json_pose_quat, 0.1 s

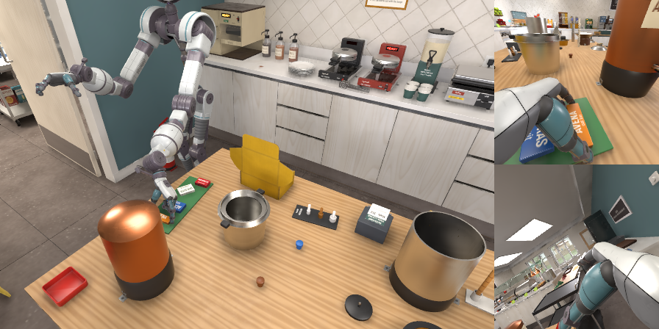R 866 148 478, 41 87 -27, 89 -31 34, 119, tips 21 -14 152, 30 130 154, 6 130 155. L 847 714 25, 53 11 -84, 19 -98 -1, 73, tips 22 6 153, 22 -119 155, 8 -54 84. Base. Camera 1383 1617 1000, -64 -50 -58, -61 79 0
{"right": {"position": [0.866, 0.148, 0.478], "rotation": [0.225, -0.585, -0.541, -0.561], "gripper": 0.119, "thumb": [0.021, -0.014, 0.152], "index": [0.030, 0.130, 0.154], "middle": [0.006, 0.130, 0.155]}, "left": {"position": [0.847, 0.714, 0.025], "rotation": [0.033, -0.955, -0.090, -0.279], "gripper": 0.073, "thumb": [0.022, 0.006, 0.153], "index": [0.022, -0.119, 0.155], "middle": [0.008, -0.054, 0.084]}, "base": [0.000, 0.000, 0.000]}

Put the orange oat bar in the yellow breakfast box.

{"right": {"position": [0.866, 0.149, 0.478]}, "left": {"position": [0.845, 0.714, 0.030], "rotation": [0.030, -0.956, -0.091, -0.279], "gripper": 0.058, "thumb": [0.022, 0.000, 0.155], "index": [0.022, -0.110, 0.156], "middle": [0.008, -0.054, 0.081]}}
